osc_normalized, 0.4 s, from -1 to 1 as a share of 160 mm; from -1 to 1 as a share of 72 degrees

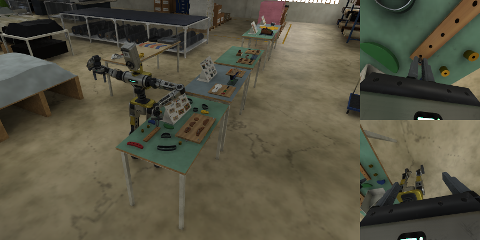R 348 -206 450, 0 0 -100, 0 -100 0, 110. L 271 374 55, 0 0 -100, 50 -87 0, 10. Base. Camera 1828 1383 1313, -75 -37 -54, -44 90 1

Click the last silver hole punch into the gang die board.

[0.000, 0.000, 0.000, 0.000, 0.000, 0.000, -1.00, -0.235, 0.519, 0.134, 0.000, 0.000, 0.000, 0.99, 0.000, 0.000, 0.000]
